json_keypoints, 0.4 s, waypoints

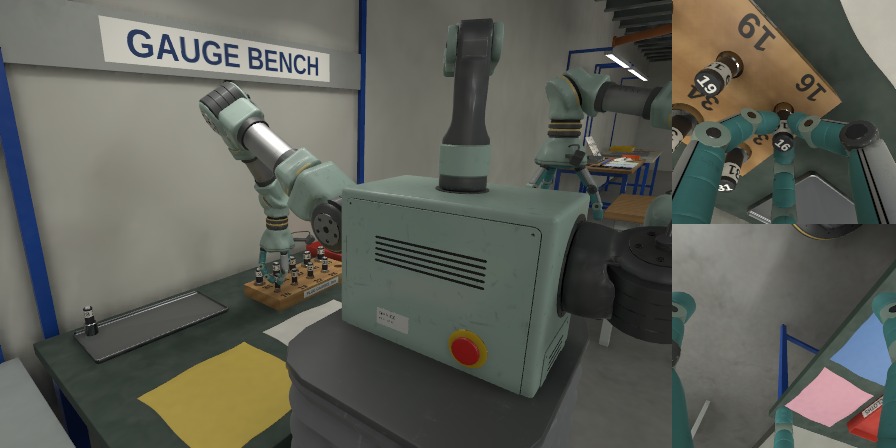R 453 -21 1181, 0 0 -100, 0 100 0, 142, tips 0 -82 147, 71 41 147, -71 41 147. L 195 589 933, -2 2 -100, -27 -96 -2, 9, tips 0 12 145, 11 -6 146, -12 -7 146. Base. Camera -482 -213 1372, 73 63 -26, 65 -76 0
{"right": {"points": [453.0, -20.5, 1301.2, 452.5, -101.7, 1181.3, 452.9, 60.4, 1181.1], "thumb": [0.0, -81.8, 146.7], "index": [70.7, 40.8, 146.7], "middle": [-70.7, 40.8, 146.7]}, "left": {"points": [196.6, 586.6, 1053.0, 190.8, 574.9, 932.8, 198.6, 603.1, 933.3], "thumb": [0.0, 11.6, 145.3], "index": [10.8, -6.4, 145.5], "middle": [-11.9, -6.9, 145.7]}, "base": [0.0, 0.0, 0.000]}

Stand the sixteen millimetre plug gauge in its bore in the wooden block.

{"right": {"points": [453.1, -20.4, 1301.1, 452.5, -101.7, 1181.3, 452.9, 60.4, 1180.9]}, "left": {"points": [196.8, 586.7, 1048.9, 190.7, 573.5, 928.7, 199.3, 604.6, 929.2], "thumb": [0.0, -8.4, 133.3], "index": [-15.3, 7.5, 126.5], "middle": [14.3, 9.9, 124.7]}, "base": [0.0, -0.1, 0.000]}
